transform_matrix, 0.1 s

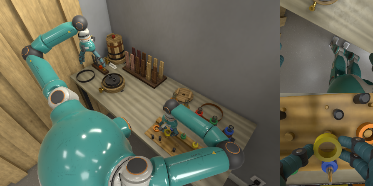R 386 -123 886, 0 0 -100, 0 100 0, 33, tips 0 -25 145, 12 25 146, -12 24 146. L 306 398 1172, 0 0 -100, 42 -91 0, 126, tips 0 75 145, 12 -74 147, -12 -74 147. Base. Camera -46 -370 1726, 47 51 -72, 70 -72 -5
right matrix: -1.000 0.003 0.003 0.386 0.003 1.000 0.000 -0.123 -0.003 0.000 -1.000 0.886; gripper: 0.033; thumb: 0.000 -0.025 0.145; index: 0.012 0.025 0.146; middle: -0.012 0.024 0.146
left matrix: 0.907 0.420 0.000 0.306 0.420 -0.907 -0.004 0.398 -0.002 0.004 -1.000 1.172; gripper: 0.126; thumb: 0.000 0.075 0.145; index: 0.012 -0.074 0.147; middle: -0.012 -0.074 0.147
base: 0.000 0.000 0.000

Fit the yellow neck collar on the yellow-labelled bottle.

right matrix: -1.000 0.003 0.001 0.404 0.003 1.000 -0.001 -0.122 -0.001 -0.001 -1.000 0.937; gripper: 0.018; thumb: 0.000 -0.009 0.140; index: 0.012 0.012 0.143; middle: -0.012 0.011 0.142
left matrix: 0.907 0.421 0.001 0.306 0.421 -0.907 -0.005 0.399 -0.001 0.004 -1.000 1.173
